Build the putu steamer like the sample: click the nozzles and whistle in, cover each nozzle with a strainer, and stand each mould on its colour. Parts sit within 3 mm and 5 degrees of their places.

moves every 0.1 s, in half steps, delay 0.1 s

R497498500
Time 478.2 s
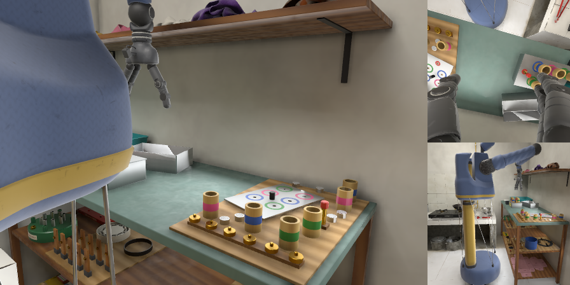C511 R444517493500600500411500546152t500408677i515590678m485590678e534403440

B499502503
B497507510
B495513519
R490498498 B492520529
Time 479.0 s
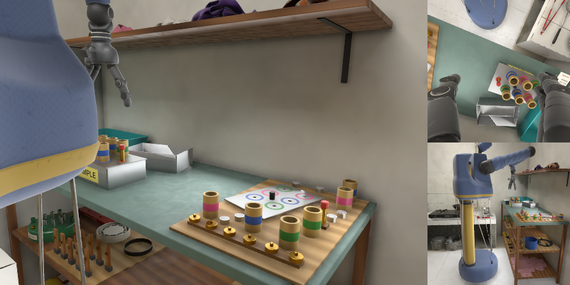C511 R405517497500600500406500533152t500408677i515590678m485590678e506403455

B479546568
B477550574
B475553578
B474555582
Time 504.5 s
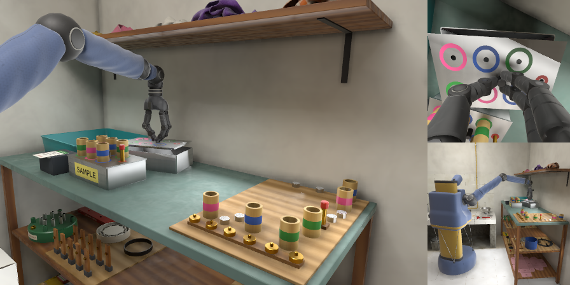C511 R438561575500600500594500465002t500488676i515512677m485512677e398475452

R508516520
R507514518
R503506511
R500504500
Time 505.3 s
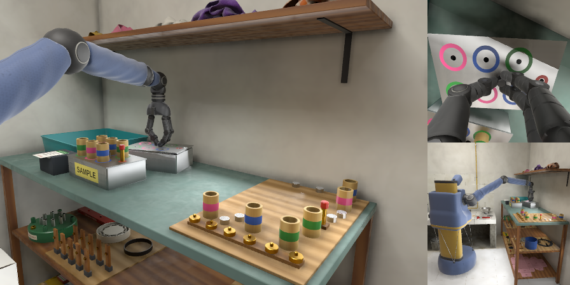C511 R440567580500600500594500465002t500488676i515512677m485512677e399483457

R499498496
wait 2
R499496496t500515492i500489495m500489495
Rt500505497i500497498m500497498
Rt500493500i500507500m500507500
R497490497t500489501i500510501m500510501
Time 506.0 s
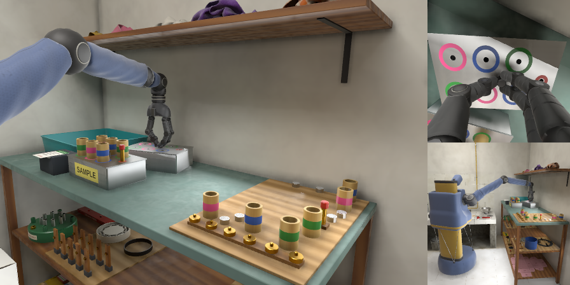C511 R440568580499600500594501465003t500487676i515513677m485513677e400483456

R497472497t500488501i500511501m500511501e496524515
R499452496t500493501m500508501
R497444497i500502500m500502500
R499450496499500499500
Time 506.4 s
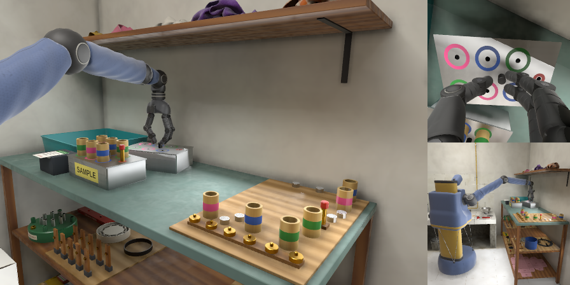C511 R440564580499600500594501465025t500476677i515523678m485523678e399482457

R500470497
Ri500499500m500499500
R500496497
hold
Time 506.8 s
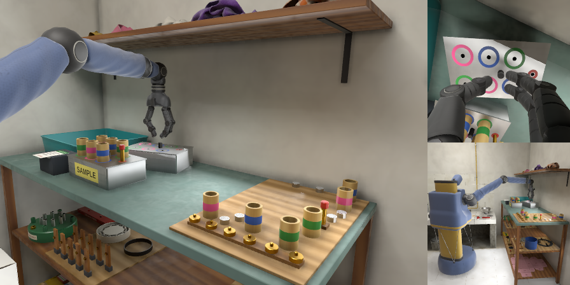C511 R440558580500600500594500465025t500475677i515523678m485523678e398482457

hold
hold
R497496497
R497498497
hold
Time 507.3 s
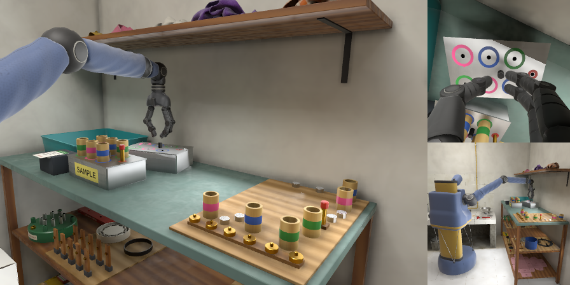C511 R440557580500600500594500465025t500475677i515523678m485523678e398482457

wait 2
Rt500497501i500503501m500503501
Rt500481505i500519505m500519505
Rt500457506i500538505m500538505
Rt500445501i500557501m500556501
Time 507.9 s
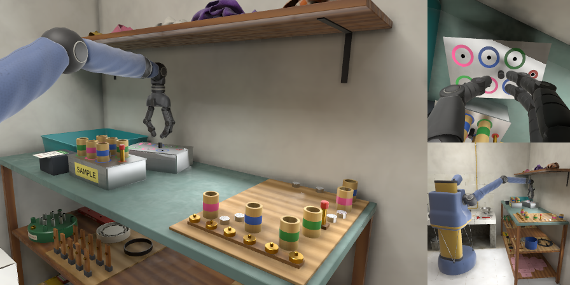C511 R440558580500600499594500465034t500471679i515527680m485527680e398482457

Rt500454495i500551495m500551495
Rt500473494i500533494
Rt500485495
hold
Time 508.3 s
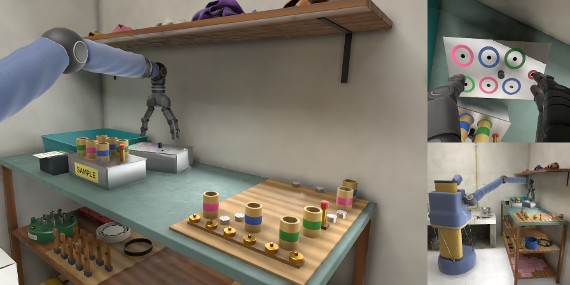C511 R440558580500600499594500465149t500414679i515586680m485586680e398482457

hold
R507496476501506499500t500508500i500492500m500492500
R516498454501512499500t500513500i500488500m500488500
R528496425500516500500t500512500i500489500m500488500
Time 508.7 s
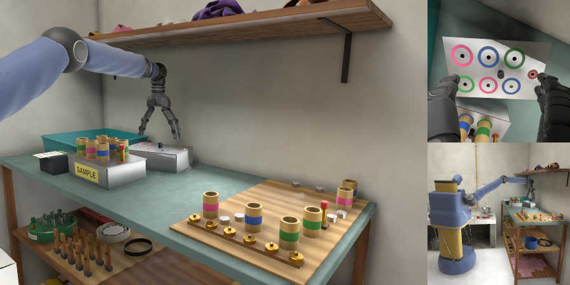C511 R441558579500600500593500464152t500409677i515588679m485589678e398480456

R535498407500520500500t500509499i500490499m500489499
R541502399500522500500t500507500i500490500m500489500
R543502395500524500500t500506500i500489500m500488500
R546504392497526500500t500506500i500489500m500488500
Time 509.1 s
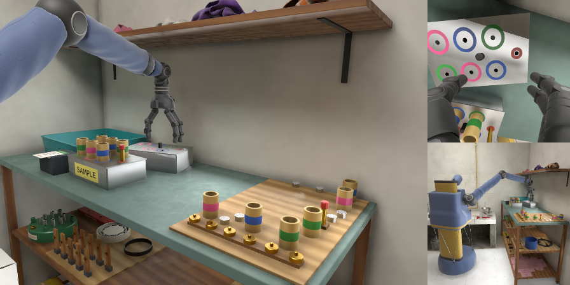C511 R448559561500600501587500451126t500424677i515573678m485572678e405464441

R544504390497526500500t500507500i500489500m500488500e553464434
R544502390499526499500t500508500i500489500m500488500
R546502392499526499500t500508500i500489500m500488500
R546500392497526500500t500508500i500489500m500488499
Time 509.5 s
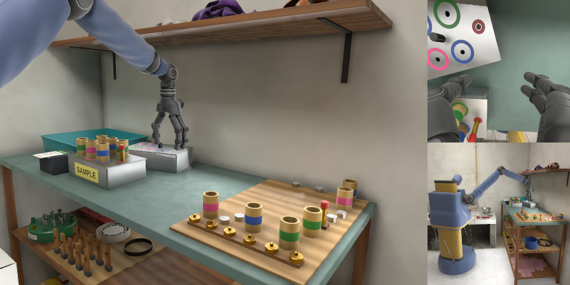C511 R458560539500600501576501435104t500432677i515560678m485558678e417452423

R544502393497524500500t500509500i500489498m500488494
R544502393497524500500t500509500i500488493m500488489
R544502390499526499500t500510500i500488488m500487484
R544502393500526500500t500509500i500487484m500489488
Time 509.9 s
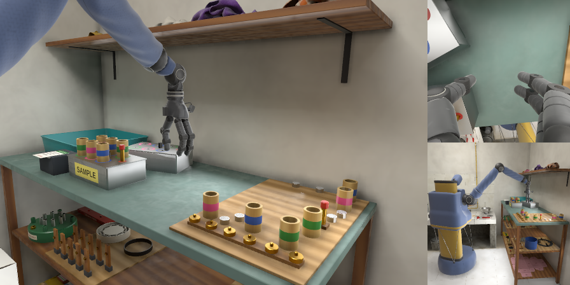C511 R467562516500600500563500422079t500442677i515546676m485542673e427445405

R546502392499526501500t500511493i500489488m500490492e549494427
R546502392497524500500t500512488i500490493m500491497e545498429
R544504393497524500500t500512484i500491498m500494499e536496431
R546502392499526499500t500512487i500495499m500495500e532496430
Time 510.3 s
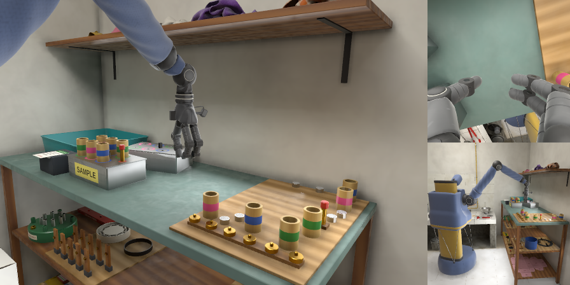C511 R477563493500600501547501412051t500456671i515531660m485529660e437442386

R546500392499526499500t500509493i500496500
R544502393497524500500t500507497
R544502393497524500500t500506500e529504430
R544502393499526499500t500505500e545518420
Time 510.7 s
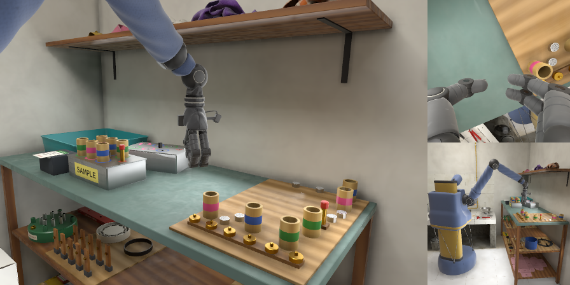C511 R487565470500600501530501405033t500469658i515525660m485524660e444440367

R546502392499526499500t500499500i500499500m500499500e559532409
R544504393497524500500t500500499i500496499m500497499e564544411
R543504400497522500500t500501500i500499500m500499500e564550413
R540504406497522500500t500506499i500497499m500497499e559556418
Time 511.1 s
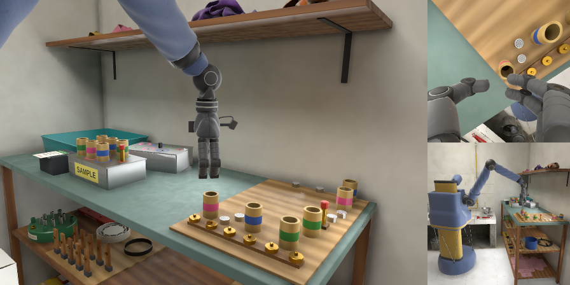C511 R496566448500600501512501401029t500471658i515523660m485523660e455446345

R535500410497522500500t500503501i500502501m500502501e556562420
R535504410497522500500e558570422
R537508414499520499500e556574426
R534514423499518499500i500501500m500501500e552576436
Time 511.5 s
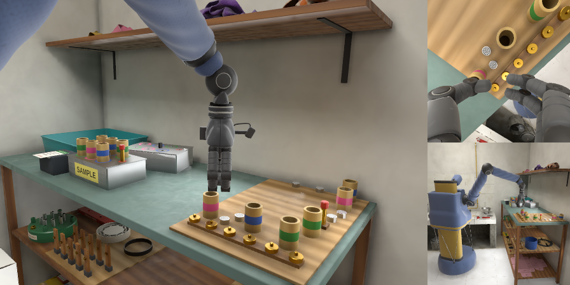C511 R505567428499600501495501400025t500475659i515523660m485523660e466459324

R522522445497514500500e537558461
R512526469497508500500e524536488
R502518490
hold
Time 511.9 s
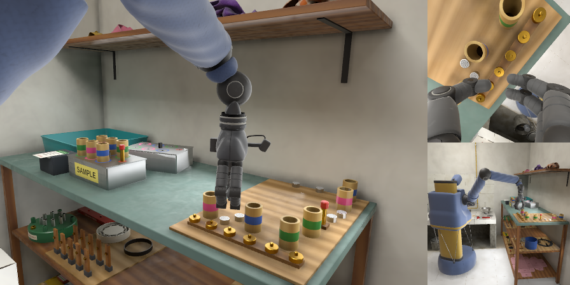C511 R510572416499600501485501401026t500475659i515524660m485524660e474471312

hold
hold
hold
hold
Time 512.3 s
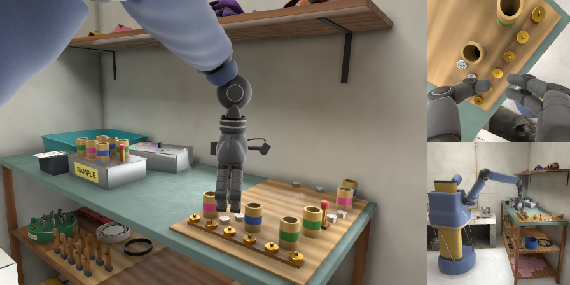C511 R510573415500600500485500401026t500475659i515524660m485524660e474471312

R499498501
R499498504
hold
hold
hold
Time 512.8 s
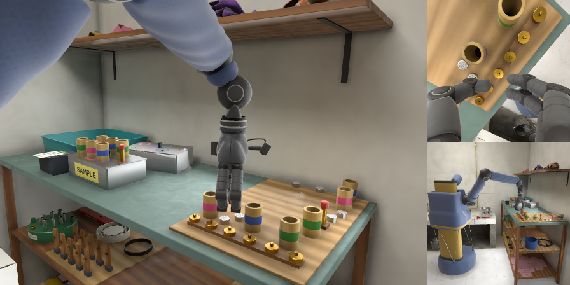C511 R510574416500600500485500401026t500475659i515524660m485524660e474471312

R497510503e500494514
R497524503e498492518
R496542501
R496552501
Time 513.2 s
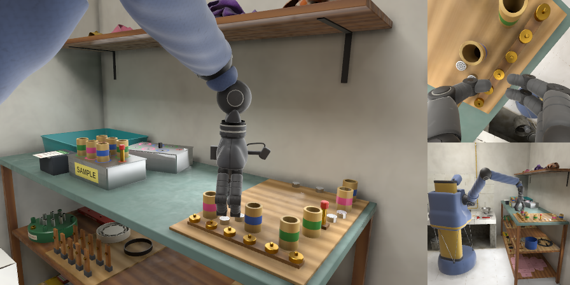C511 R510577416500600500485500401026t500475659i515524660m485524660e473469314

R497550500
R497542500
R497526500
R497512500
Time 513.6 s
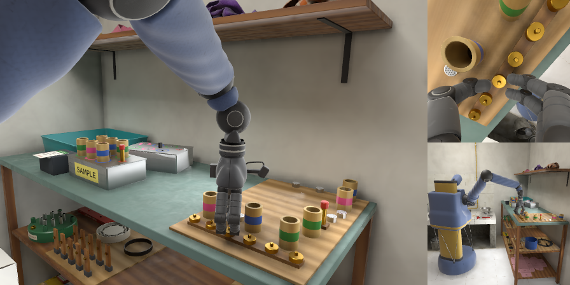C511 R510588416499600500485500401026t500475659i515524660m485524660e477474314

hold
hold
Rt500505500i500496500m500496500
R499498501i500495500m500495500
Rt500505500i500495500m500495500
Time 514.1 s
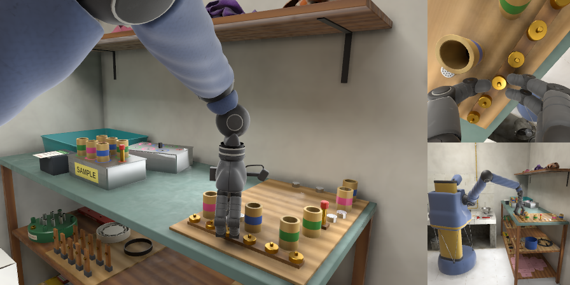C511 R510589416500600500485500401025t500476659i515523660m485523660e477475314

Rt500503500i500495500m500495500
R497498500t500501498i500498499m500498499
Rt500507495i500493496m500494496
Rt500513492i500489494m500489494
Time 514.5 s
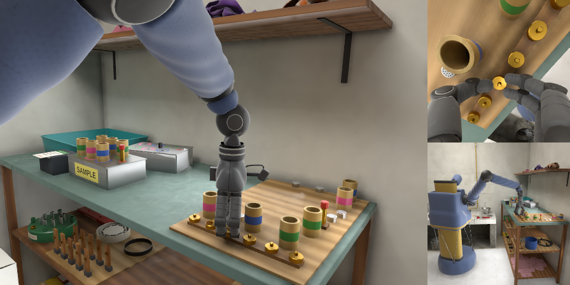C511 R510589416500600500485500401019t500478659i515520661m485520660e477475314

Rt500515491i500488494m500488494
Rt500516491i500487494m500487494
hold
hold
hold
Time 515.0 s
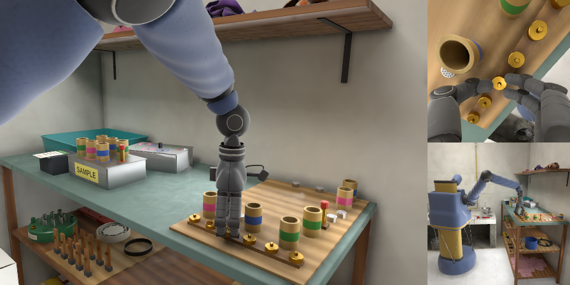C511 R510589416500600500485500401018t500479659i515520660m485520660e477475314

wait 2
R497486500
R496472504
R487456521
R475444543
R464440569
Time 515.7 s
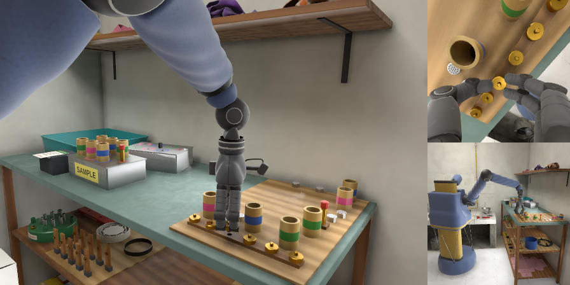C511 R509584418500600500485500401018t500478659i515519660m485519660e476472315

R458442586
R452454594e504492582
R450464598
R449478600503500500500
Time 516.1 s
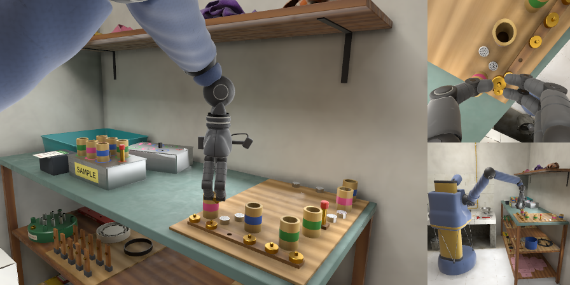C511 R503574432500600500485500401018t500478659i515519660m485519660e474467328

R447488601
R447494601
R446496602
R446496602
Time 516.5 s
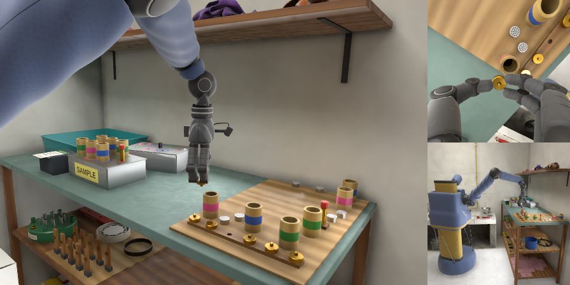C511 R491570456500600500485500401018t500478659i515519660m485519660e475467347

R447494601
R449494600503500500500
R449494600
R449494600
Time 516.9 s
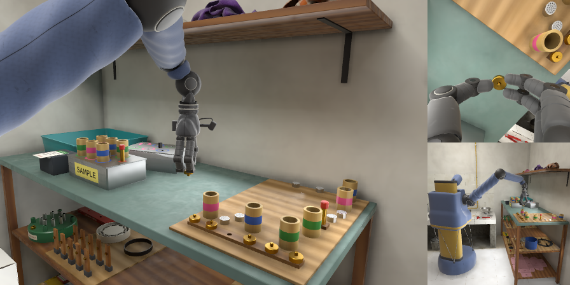C511 R480569478500600500485500401018t500478659i515519660m485519660e472468368

R449494600503500500500
R450494595
R453492590
R455492586e470522587
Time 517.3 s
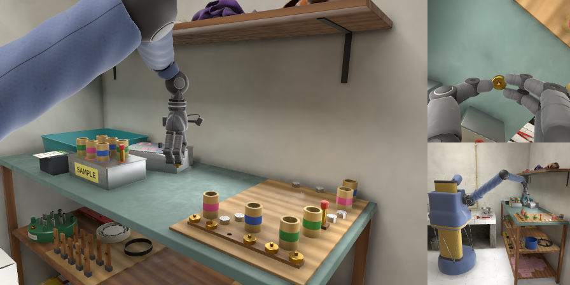C511 R469569500500600501485501401018t500478659i515519660m485519660e465469389

R458494580e473528582
R461494580503500500500
R461492580
R459492579
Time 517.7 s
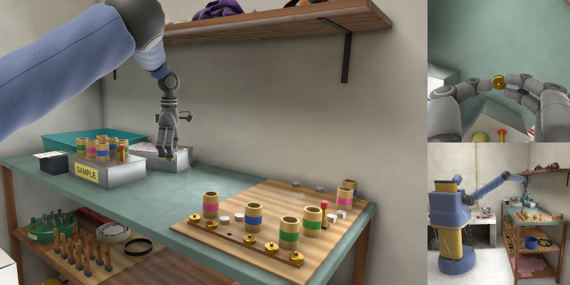C511 R460568519500600501485501401018t500478659i515519660m485519660e457472407

R459492576e435502574
R462492576504500499500e427494571
R459492579e417494572
R458492580e410502576
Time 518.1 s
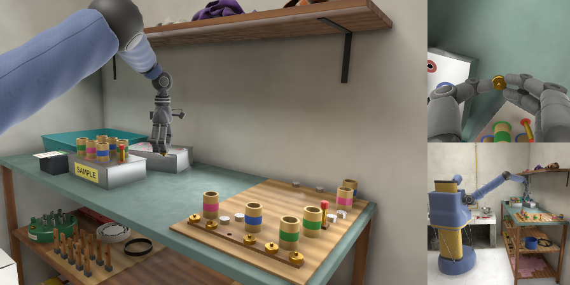C511 R452568536501600501485501401018t500478659i515519660m485519660e442470423

R458492586e401510579
R456490590e397516578
R453490593504500501500e397524578
R450490595e400536578
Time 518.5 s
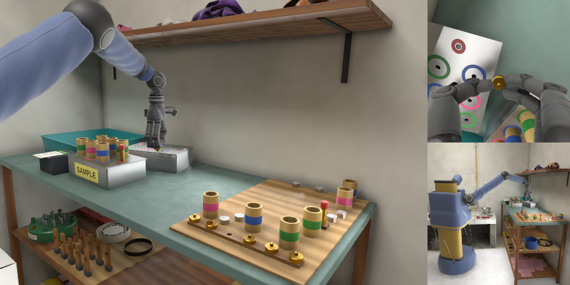C511 R443567555501600501485502401018t500478659i515519660m485519660e420470439

R452492597504500499500e405552578
R450494598e418568574
R452496594e435582571
R456494587e452592566
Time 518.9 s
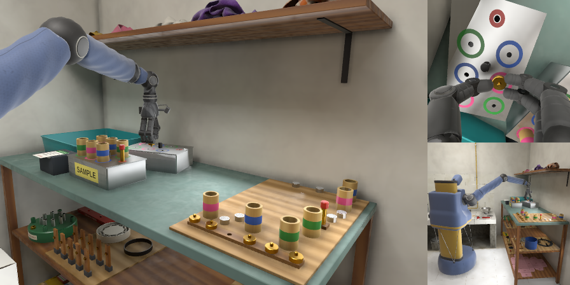C511 R432567576501600502485502401018t500478659i515519660m485519660e398479454

R461494577e468600559
R465494567e481610555
R472494552504500501500e492606547
R482494534
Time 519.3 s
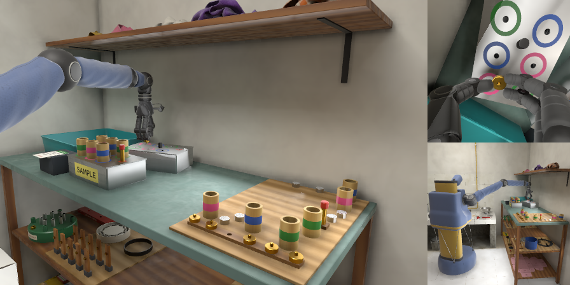C511 R423567594501600502485502401018t500478659i515519660m485519660e389497467

R491492514
hold
hold
hold
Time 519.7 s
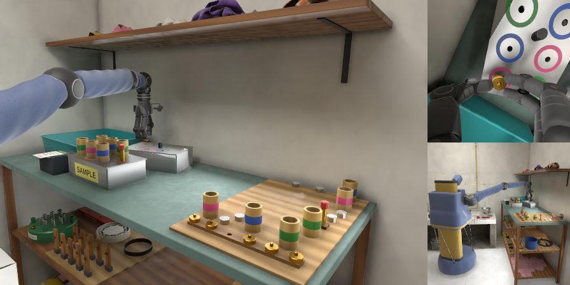C511 R421567600501600503485503401018t500478659i515519660m485519660e388507471

R496500490t500519488i500485492m500485493
R496504487t500521486i500483491m500483491
R495504489
R496504493
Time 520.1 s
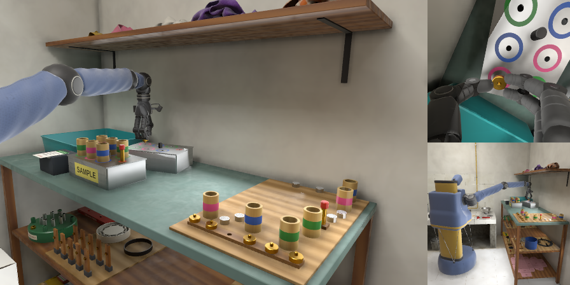C511 R421568599500600503485503401018t500478659i515519660m485519660e388504470

R497508494
R500510494
R500508494
R499510493
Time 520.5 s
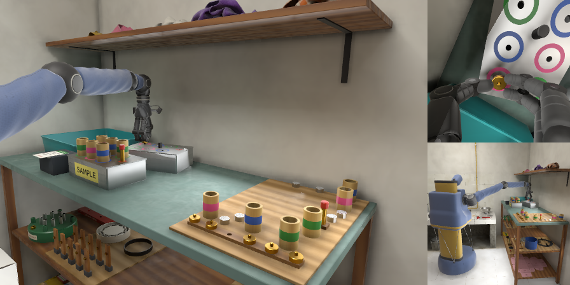C511 R420570599500600503485503401018t500478659i515519660m485519660e388503469

R499516493
R500520494
R500522494500500500500
R500518494
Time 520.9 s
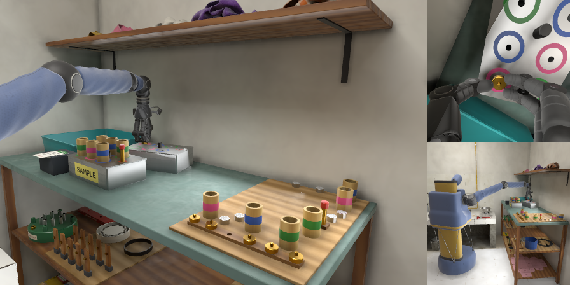C511 R420572598500600504485504401018t500478659i515519660m485519660e388503469

R499518496
R499516496
R499508496
R500498497
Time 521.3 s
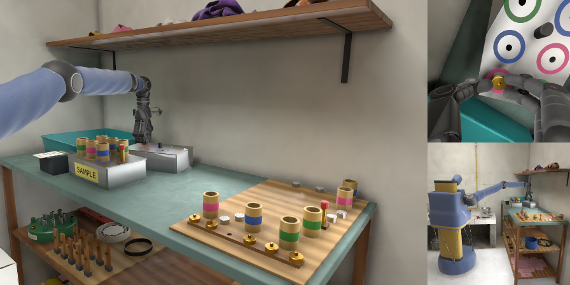C511 R421572598500600504485504401018t500478659i515519660m485519660e389503469

R499496499
hold
hold
Rt500517490i500487493m500487493
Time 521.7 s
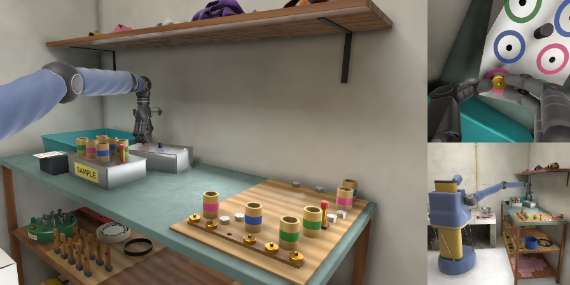C511 R421572599500600504485504401018t500478659i515519660m485519660e388503469

R497496494t500506497i500495498m500495498
R497494494t500499500i500501500m500501500
R499492493t500498500i500502500m500502500
R502476487t500496500i500504500m500504500
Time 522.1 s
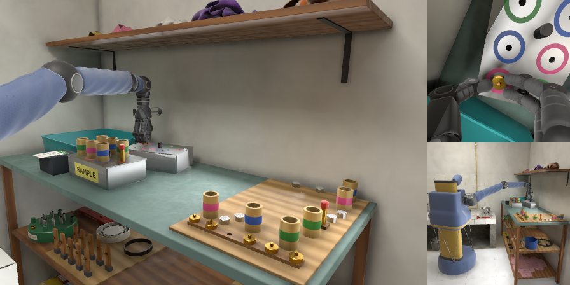C511 R421572598500600504485504401018t500478660i515519660m485519660e388503469

R506460477500504500500t500495500i500505500m500504500
R513454454500510500500t500497500m500503500e507460482
R525464431500516500500t500499499i500502500m500502500e513442471
R534472411500520500500e526434461
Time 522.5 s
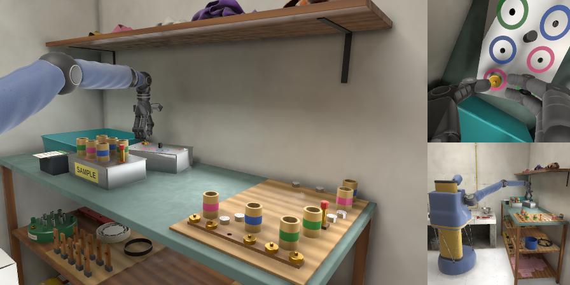C511 R422567596500600504483504402026t500474660i515523660m485523660e389494465

R540478400499522499500t500501499e542440457
R541482399497524500500e554452456
R538486402497524500500e564466457
R540486403496522499500e567468452
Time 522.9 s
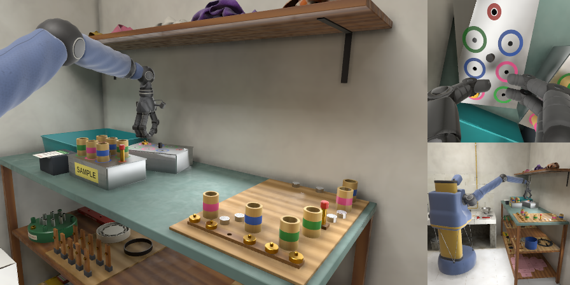C511 R430561575501600505467505406027t500474658i515524660m485524660e400476452

R538484404496522499500e566466444
R537484403497522500500e569468442
R538484399497524500500
R541488399497524500500
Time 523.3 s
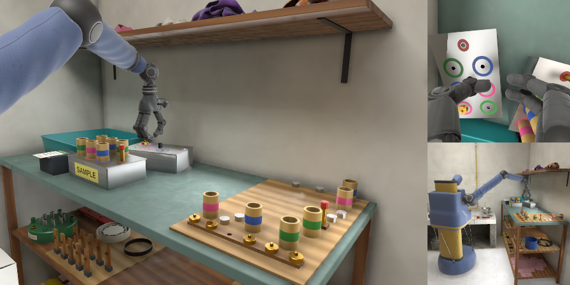C511 R438559555501600504452504412027t500474658i515524660m485524660e418465436

R540492400496524501500
R540498400496524501500e560484433
R540504400497524500500e555484430
R541510399497524500500e561492427
